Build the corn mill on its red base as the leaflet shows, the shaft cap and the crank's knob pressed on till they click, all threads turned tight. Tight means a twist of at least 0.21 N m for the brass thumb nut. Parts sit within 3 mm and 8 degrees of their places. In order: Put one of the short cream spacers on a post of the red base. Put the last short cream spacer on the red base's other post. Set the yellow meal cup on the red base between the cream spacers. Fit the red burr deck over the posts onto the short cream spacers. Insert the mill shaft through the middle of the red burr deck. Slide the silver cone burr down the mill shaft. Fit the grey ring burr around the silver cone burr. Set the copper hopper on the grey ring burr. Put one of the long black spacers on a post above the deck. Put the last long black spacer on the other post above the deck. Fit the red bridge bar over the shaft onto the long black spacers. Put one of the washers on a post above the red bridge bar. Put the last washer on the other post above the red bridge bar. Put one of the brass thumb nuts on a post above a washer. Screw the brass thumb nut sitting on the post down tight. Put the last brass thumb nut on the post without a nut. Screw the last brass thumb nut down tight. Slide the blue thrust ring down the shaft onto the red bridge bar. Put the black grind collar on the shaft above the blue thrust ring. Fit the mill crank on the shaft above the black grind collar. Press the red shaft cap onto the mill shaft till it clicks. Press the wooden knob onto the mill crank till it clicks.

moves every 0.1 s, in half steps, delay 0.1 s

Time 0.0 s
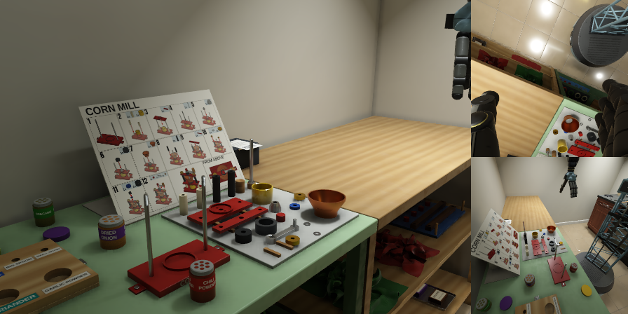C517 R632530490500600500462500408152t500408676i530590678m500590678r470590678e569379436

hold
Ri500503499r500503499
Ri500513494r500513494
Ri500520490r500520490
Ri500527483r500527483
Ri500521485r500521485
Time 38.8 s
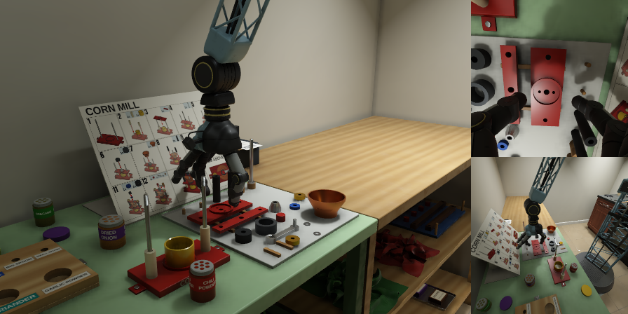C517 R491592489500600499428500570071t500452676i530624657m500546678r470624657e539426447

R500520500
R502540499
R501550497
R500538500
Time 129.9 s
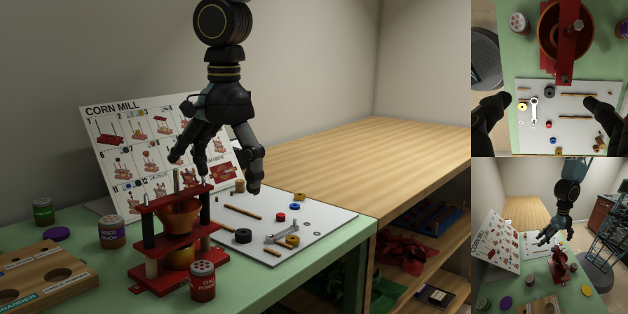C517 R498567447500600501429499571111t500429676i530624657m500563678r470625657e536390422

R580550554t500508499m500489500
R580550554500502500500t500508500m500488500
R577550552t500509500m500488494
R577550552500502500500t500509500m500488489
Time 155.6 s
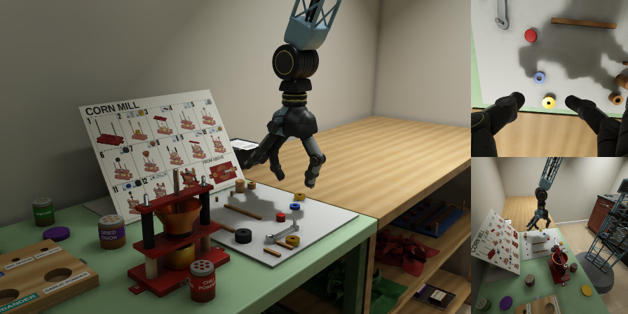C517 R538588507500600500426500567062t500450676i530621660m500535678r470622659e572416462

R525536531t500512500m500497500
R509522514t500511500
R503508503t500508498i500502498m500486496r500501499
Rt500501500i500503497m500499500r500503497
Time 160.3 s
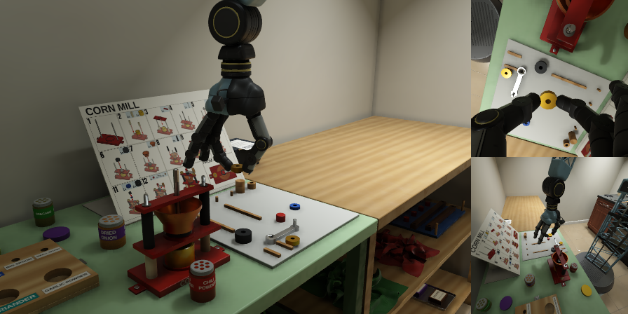C517 R500564462500600501409500541022t500474675i530599675m500519677r470595676e548394436

R435454422500486500500e479472455
R435454422500486500500e476474453
R433456423499486498500
R433456423498486501500
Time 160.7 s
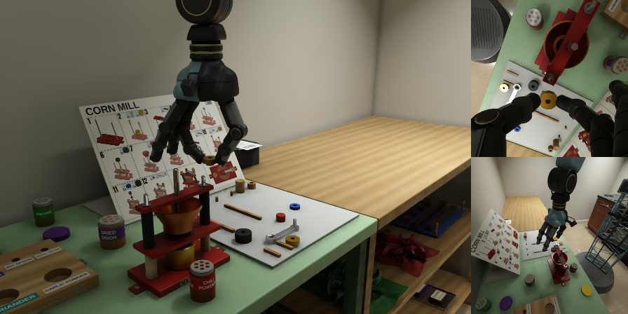C517 R487555447500600500405500532022t500474675i530599675m500519677r470595676e543388427

R432464421500486500500
R431470419500486500500
R431490417500486500500
R435510424498486501500
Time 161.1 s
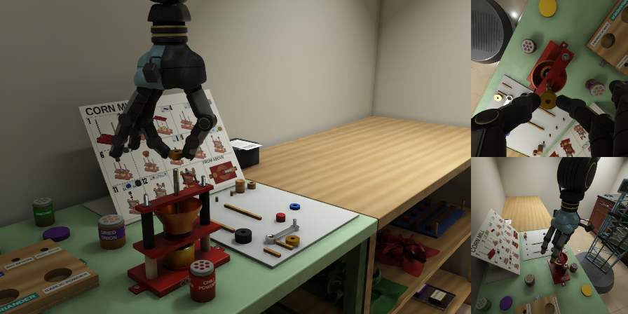C517 R473548431500600500403500523022t500474675i530599675m500519677r470595676e537384416

R450528440498488501500
R468534461
R483528478500496500500
R493514492
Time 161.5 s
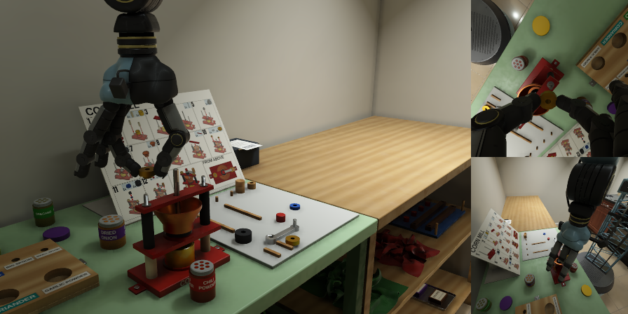C517 R464554420500600500401500516022t500474675i530599675m500519677r470595676e529388411

hold
hold
R502500499
R500502500
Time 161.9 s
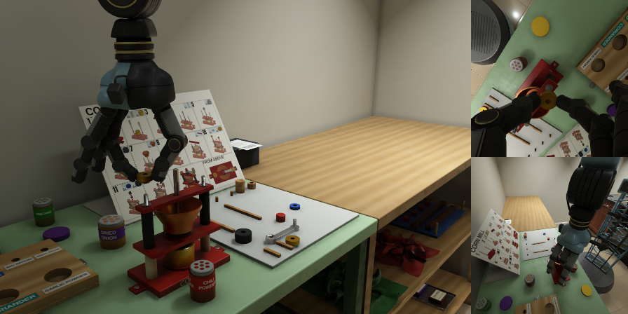C517 R463555419500600500401500515022t500474675i530599675m500519677r470595676e528390410

R500512500
R498522501
R498528501
R498524501
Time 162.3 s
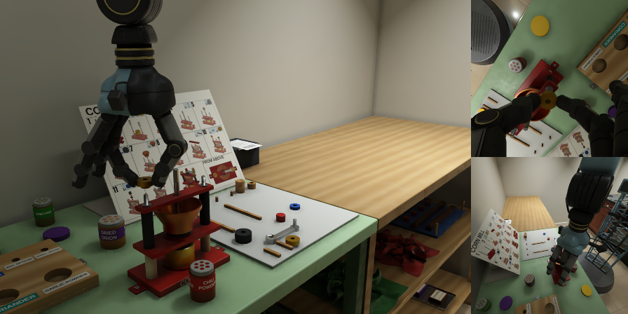C517 R463558419500600500401500515022t500474675i530599675m500519677r470595676e527392411

R500516500
R500510500
R500506500
hold
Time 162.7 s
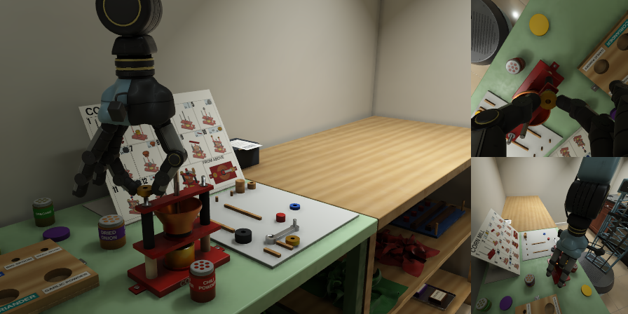C517 R463561420500600500401500515022t500474675i530599675m500519677r470595676e525394411

hold
hold
R500504500
R500508500
R500510500
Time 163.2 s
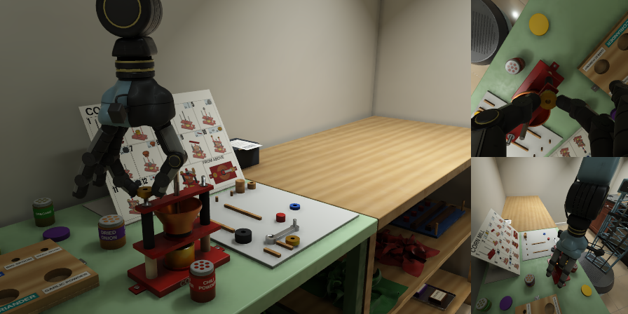C517 R463562419500600500401500515022t500474675i530599675m500519677r470595676e524395411

R500508500500504500500
R500506500500524500500
R501502502500544500500e492500484
R500500500500556500500
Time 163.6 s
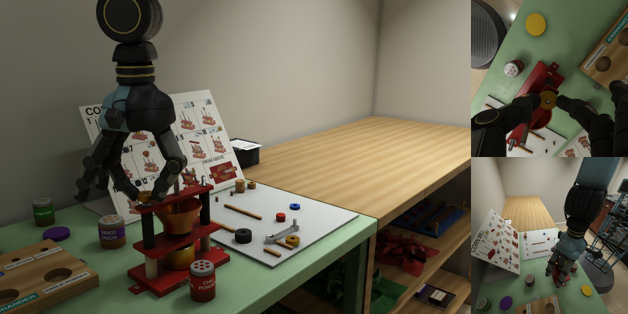C517 R463564420500600500403500525022t500474675i530599675m500519677r470595676e523396411

R500498500500558500500
R500498500500558500500
R500498500500554500500
R500498500500536500500
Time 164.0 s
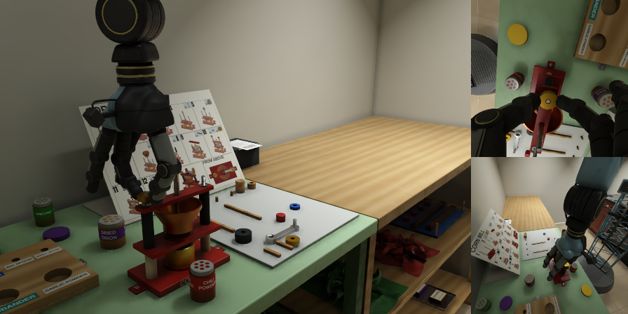C517 R463564420500600500421500561022t500474675i530599675m500519677r470595676e521395406

hold
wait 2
Rt500507498m500490497
Rt500499500m500499500
Rm500501500
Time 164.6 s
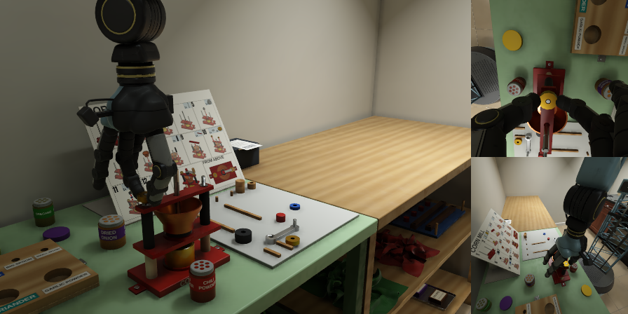C517 R463564420500600500428500569023t500474675i530599675m500520678r470595676e520395404

hold
Rt500500499
Rt500499500m500501500
Rt500497500m500502500
Rm500502499
hold
Rt500499500i500513492m500504500r500514493
Rt500501500i500519488r500520489
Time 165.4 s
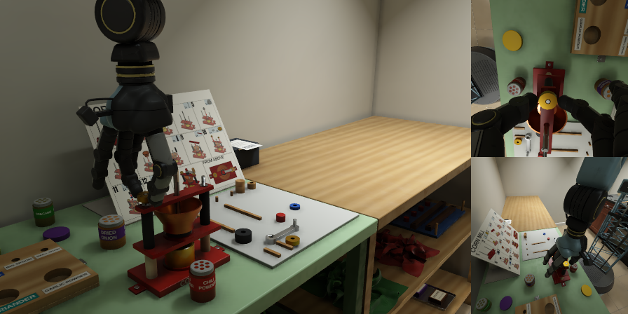C517 R463563420500600500428500569031t500470675i530599675m500523677r470595676e520395404

Ri500518487m500503501r500522486
R495502493i500511491r500515489
R485508478i500505496r500511492
R490510467i500510491
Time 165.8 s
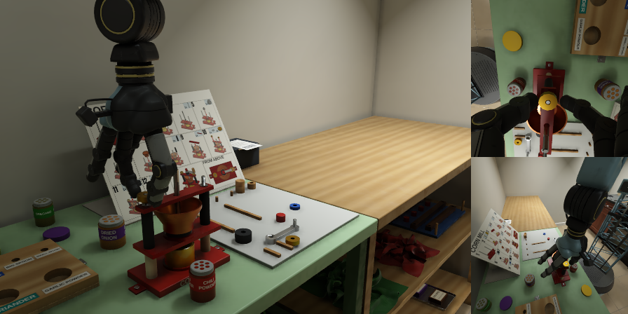C517 R462564419500600500428500569033t500470675i530616664m500527678r470619661e520395404

R509506462i500509492r500504497
R524500478i500505496
R519498506i500505496
R514500527i500503497
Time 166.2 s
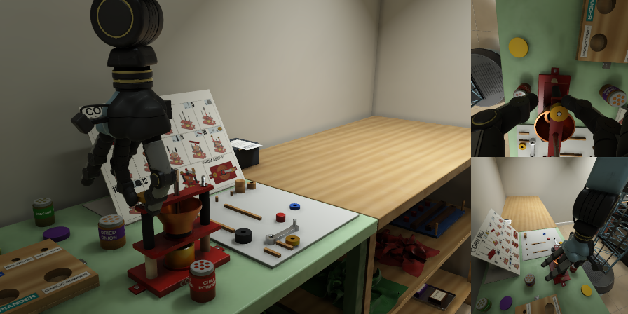C517 R463565413500600500428500569037t500471675i530623659m500530679r470625657e518395400

R520502537i500501499
R532500529i500501499m500495499
R538500516m500493499
R517500522m500492498
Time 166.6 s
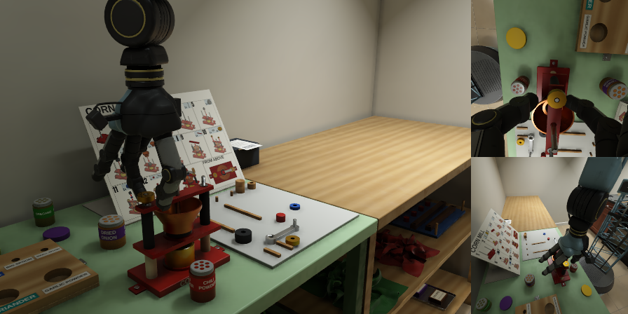C517 R467565419500600500428500569039t500471675i530623659m500533679r470625657e520394403

R474500544m500491498e502520527
R453500545m500492498e495526526
R466502513m500499500e491516505
R483500477m500502501e490502485
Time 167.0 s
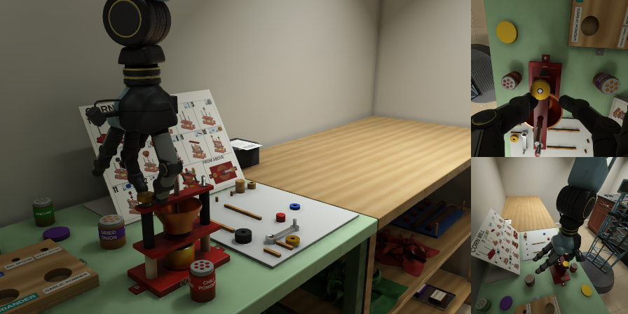C517 R464565426501600499428501569032t500469676i530623659m500524677r470625657e521397408

R476498460m500503501e486500473
R465500468e483506477
R458500484t500505499e484510485
R485500482t500507499m500501500e492500484
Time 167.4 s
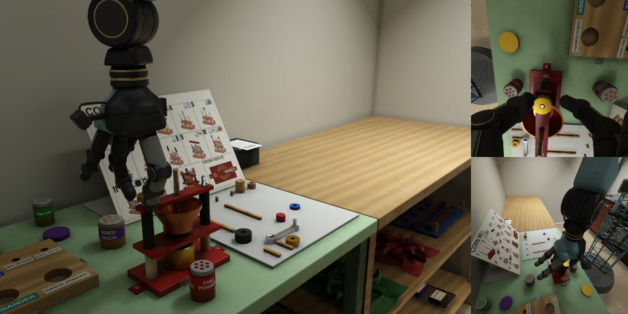C517 R459565420500600500428501569038t500465676i530623659m500527678r470625657e519397404

R528500460t500508499e502480476
R551500460t500508499e509472478
R536498487t500501500e509482497
R517498523t500499500e510496515
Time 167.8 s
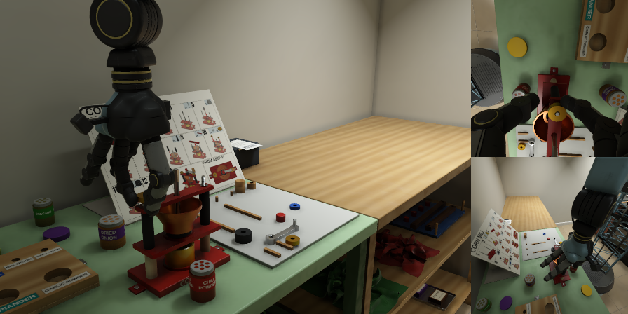C517 R463565414500600500428500569034t500473676i530623659m500530679r470625657e518395400

R520502537t500498500m500496499e514498525
R532500529t500498500m500495499e517494522
R537498514m500494498e514490514
R516500520m500492498e507500514
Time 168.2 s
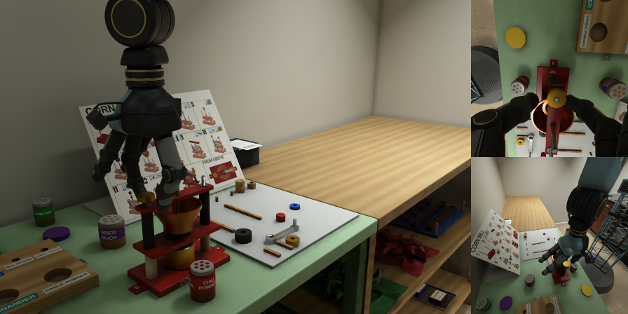C517 R467565419500600500428500569039t500471676i530623659m500533679r470625657e520394404

R474502544m500491498e501520525
R453502545m500492498e494528524
R467500514m500500501e491516505
R483498477m500503501e489500483
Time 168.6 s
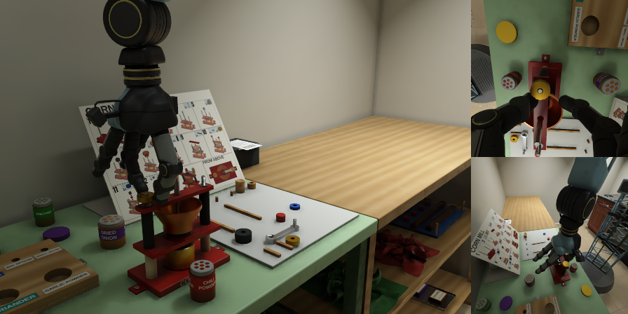C517 R463565426500600499428501569033t500468676i530623659m500524677r470625657e521397408

R476498460503500501500e486500473
R464500466t500504499
R458500484t500506499
R485500482t500507499
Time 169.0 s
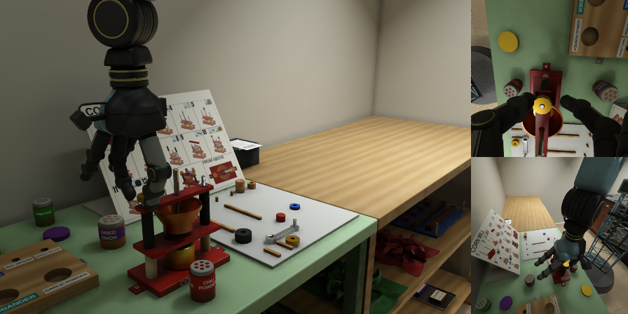C517 R459565420501600500428500569039t500465677i530623659m500527678r470625657e519397404

R528500460t500508499
R551500460t500508499
R537498486t500502500
R517498523t500499500
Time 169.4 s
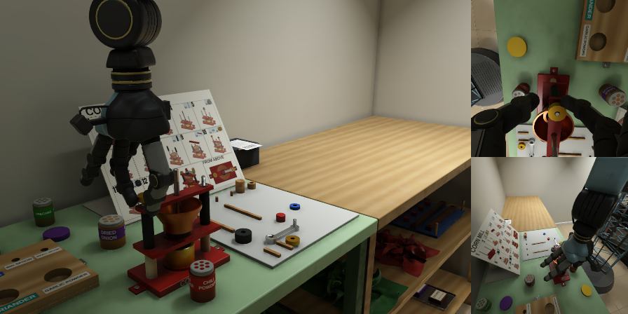C517 R463565414500600501428499569035t500473676i530623659m500530679r470625657e518395400

R520502537m500495499
R532500529t500498500
R537500514m500493498
R531500503t500499500m500492498
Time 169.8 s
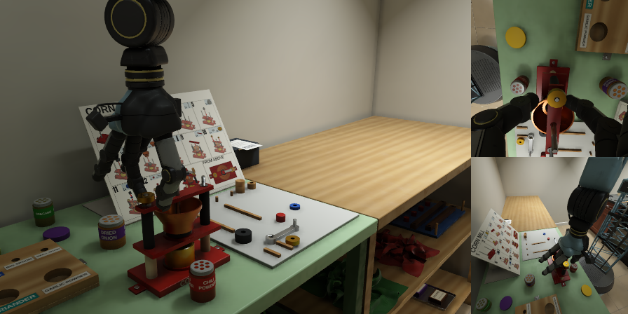C517 R467565419500600500428500569039t500471676i530623659m500533679r470625657e520394403

Rm500491497
Rm500490498
Rm500489497
Rm500489497
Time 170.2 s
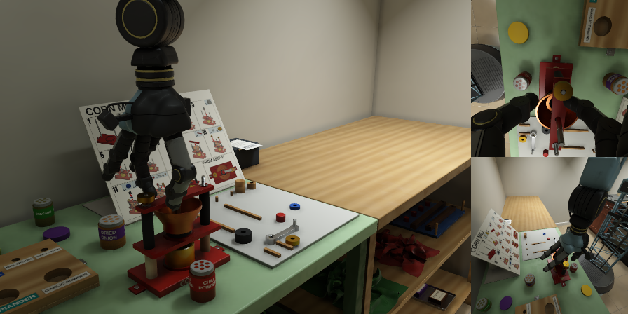C517 R470565420500600500428500569038t500471676i530623659m500531679r470625657e522393404

R501500497m500490497
R496498500m500490498
R472498523m500491498
R447500547
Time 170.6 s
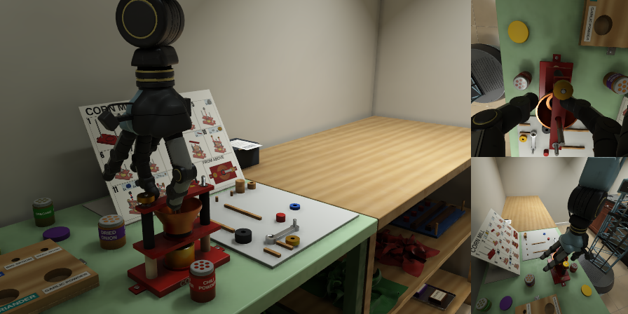C517 R470565420500600500428500570032t500471676i530623659m500526678r470625657e522393404

R451500533m500497499
R476502498m500505501
R482498468m500507502
R471498462t500504499
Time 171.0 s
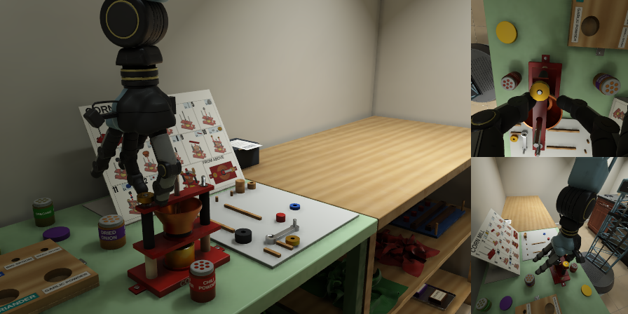C517 R463565424501600500428501569032t500467677i530623659m500523677r470625657e520397407

R460500474t500505499
R463500486
R501500474t500508498m500501500
R543500456t500508498
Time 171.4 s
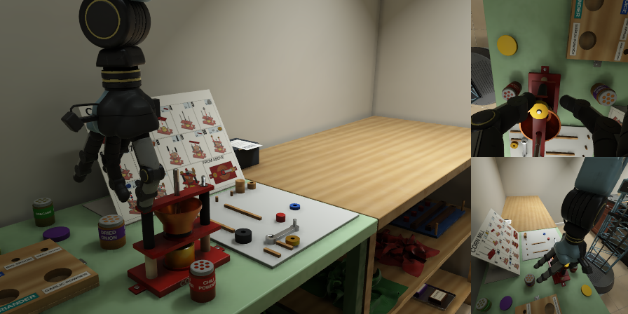C517 R457565419501600500428500569037t500466677i530623659m500527678r470625657e517398403

R550498469
R527498503t500500501
R515500529t500498501
R524502536m500494499
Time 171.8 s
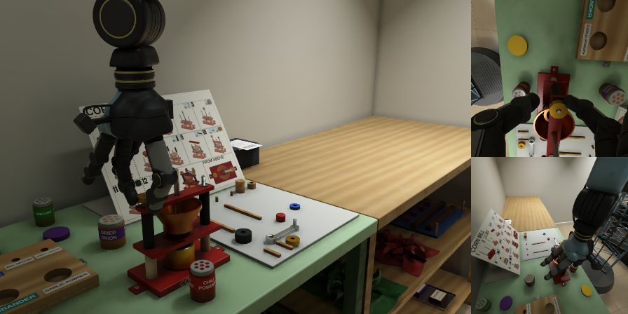C517 R464565415500600501428499569036t500472676i530623659m500532679r470625657e518395400

R536498523m500494499
R535500513m500493498
R498502529m500491498
R459502550m500491498
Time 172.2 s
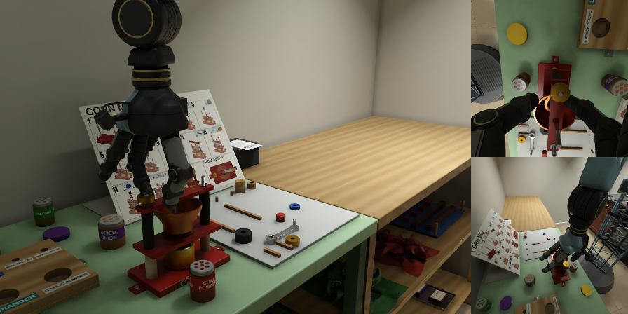C517 R469565420500600500428500569037t500471676i530623659m500531679r470625657e521393404

R453500535m500495499
R475500496m500501500
R484498468m500503501
R473498461t500503499e489502483
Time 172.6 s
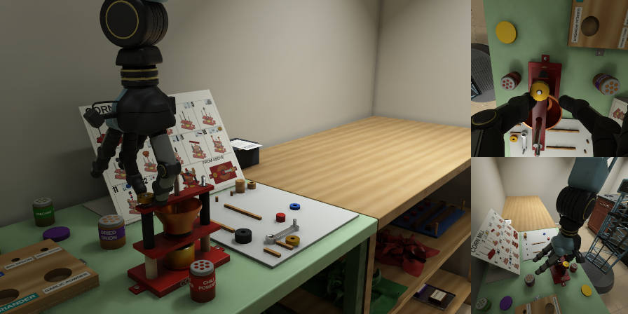C517 R463565424501600500428501569034t500468677i530623659m500525677r470625657e520397407

R460500474e487510488
R464500488t500506498e488510492
R501500474e496494482
R541500455t500509498e505474474
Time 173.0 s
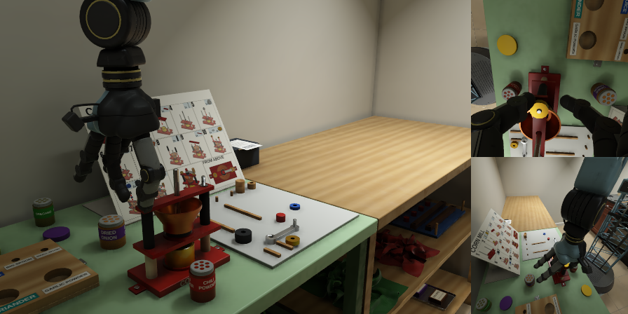C517 R457565419501600500428500569038t500466677i530623659m500527678r470625657e518398404

R548500467t500506499e509474484
R527498503t500501500e508488504
R517500530t500498501
R524502536
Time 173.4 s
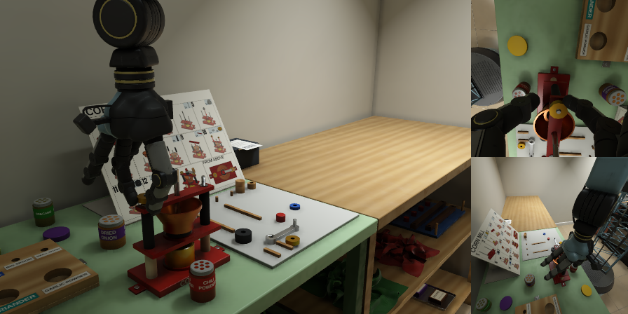C517 R464565415500600501428499569036t500473675i530623659m500531679r470625657e518395401

R536500523m500494498
R533500513
R499500530m500491497
R461500551m500491498
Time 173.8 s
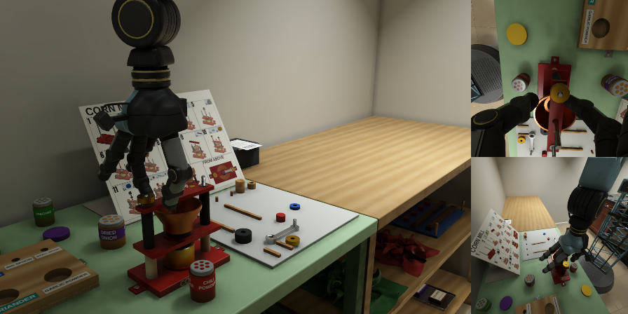C517 R469565420500600500428500569038t500471676i530623659m500532679r470625657e521394404

R456500536m500495499
R475502496m500501501
R483500466m500503501
R472500459
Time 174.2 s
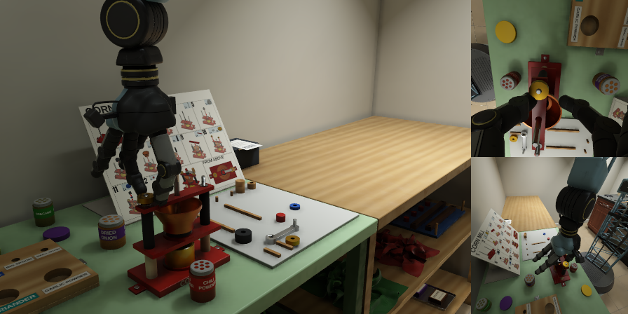C517 R463565425501600500428501569034t500468677i530623659m500525678r470625657e520397408

R460500474t500504499
R463500486t500506498
R501500474t500508498
R541500455t500508498
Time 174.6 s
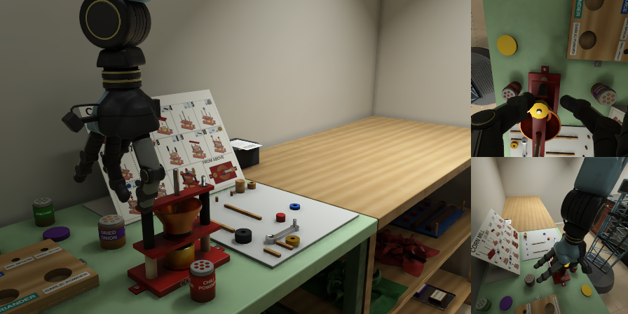C517 R457565419501600500428500569038t500466677i530623659m500527678r470625657e517398403

R548498467
R529498502t500501500
R517500530t500498500
R524502536t500498501m500495499
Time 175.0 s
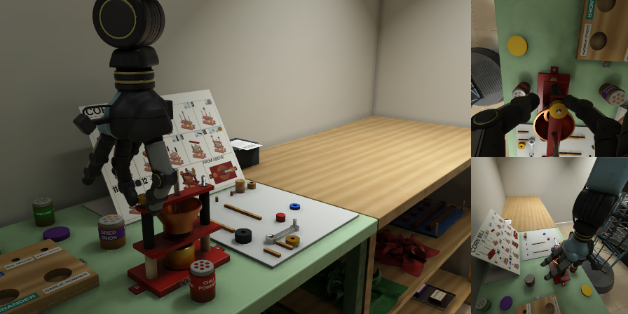C517 R464565415500600501428499569036t500472675i530623659m500532679r470625657e518395400

R534500523
R536500510m500493498
R526500501m500491498
hold
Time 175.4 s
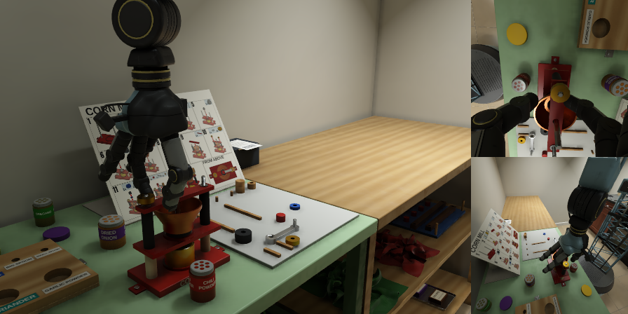C517 R470565420500600500428500569039t500470676i530623659m500532679r470625657e521394404

R503500497m500490498
Rm500489497
Rm500488497
R489500511m500487497
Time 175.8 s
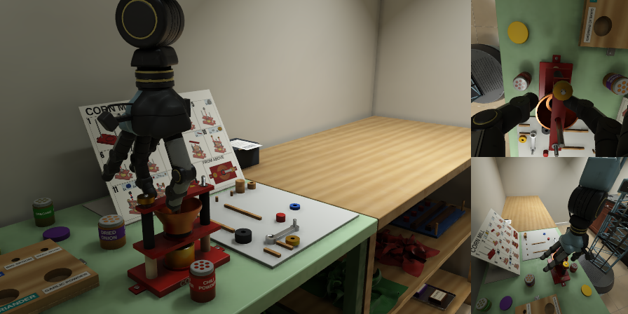C517 R470565420500600501428499569039t500470676i530623659m500532679r470625657e521393404

R461500538
R448500545m500488497
R464502518m500501500
R482500481m500506502
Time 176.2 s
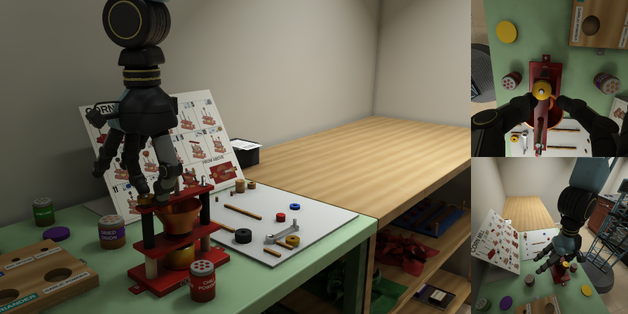C517 R464565426501600500428501569028t500468677i530623659m500519676r470625657e520397407

R478498463t500503499m500507502
R467500468t500504499m500505501
R460500483
R480500482t500507498
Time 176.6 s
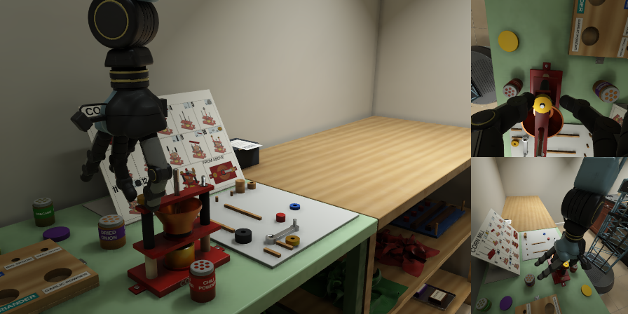C517 R459565420501600500428500569038t500465677i530623659m500527678r470625657e518398404

R522500462t500508498e505484485
R549500458t500508498e512472485
R539498485t500502500
R518498519t500499500
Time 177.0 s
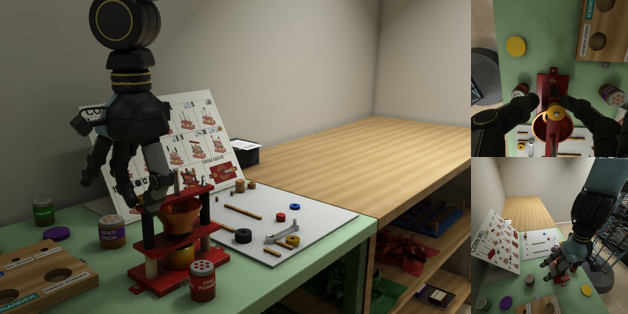C517 R463565414500600501428499569035t500473675i530623659m500530679r470625657e518396401

R519502534t500498501m500495499
R530500529
R538498516m500493498
R520500518t500499500m500492498
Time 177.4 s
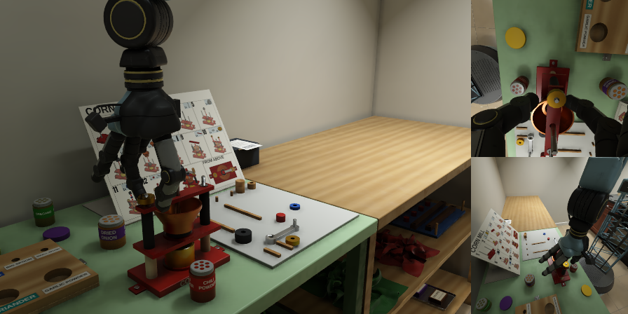C517 R467565419500600500428500569039t500471676i530623659m500533679r470625657e520394404

R477502543m500491498
R454502547m500492498
R464502518m500499500
R483500478m500502501
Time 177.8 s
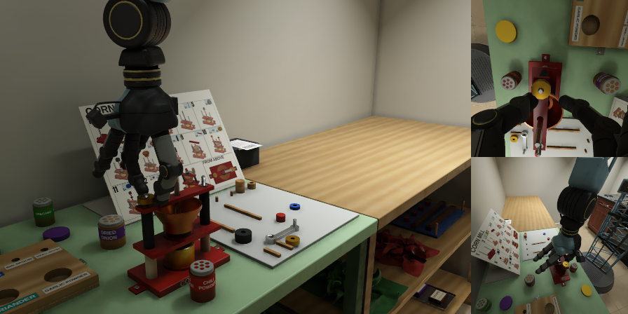C517 R464566426501600500428500569032t500469676i530623659m500524677r470625657e521397408

R479498461m500503501
R466500466t500503499
R457500482t500505499
R479500482t500507499
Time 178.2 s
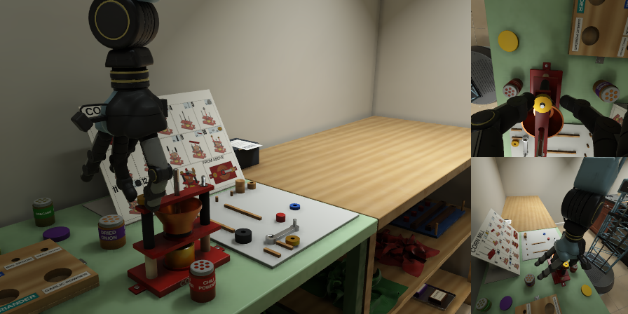C517 R459565420501600500428500569038t500465677i530623659m500527678r470625657e518398405

R525500463t500508499
R550498458t500508498
R539498483t500502499
R518498519t500499500
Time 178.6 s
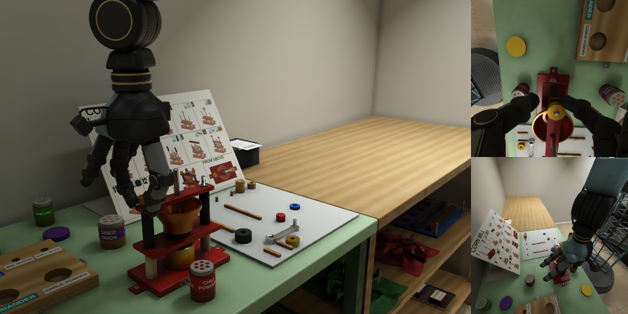C517 R463565414500600501428499569035t500473675i530623659m500530679r470625657e518396400

R520502535
R531500531t500498501m500495499
R538500516m500493498
R518500519m500492498
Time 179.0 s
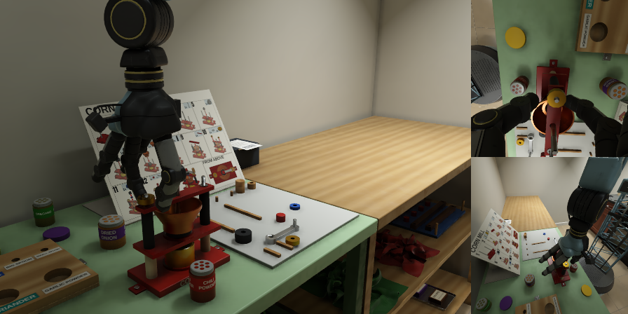C517 R467565419500600500428500569038t500471676i530623659m500533679r470625657e520394403

R477502541m500491498
R453500545m500492498
R466502517m500499500
R482500481m500502501
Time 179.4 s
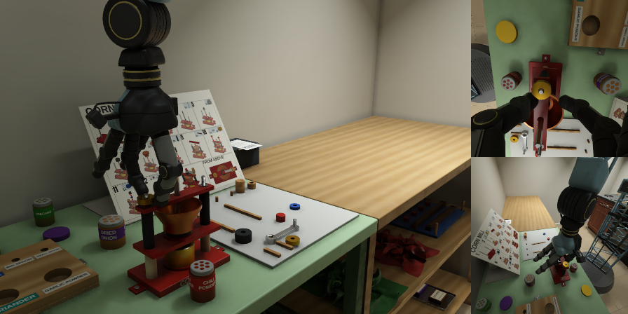C517 R464566426501600500428500569033t500468677i530623659m500524677r470625657e521397407

R478498463t500503499m500503501
R466500466
R456500480t500505498
R469500486t500508498
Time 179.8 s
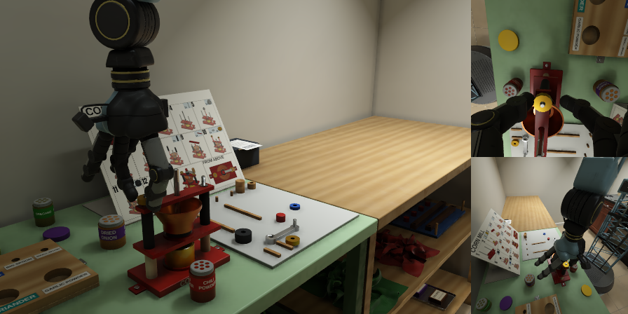C517 R460565420500600500428500569039t500465677i530623659m500527678r470625657e518398404

R502500482t500509498
R528498483t500509498
R539498502t500507499e518484513
R532500518500486500500t500500501
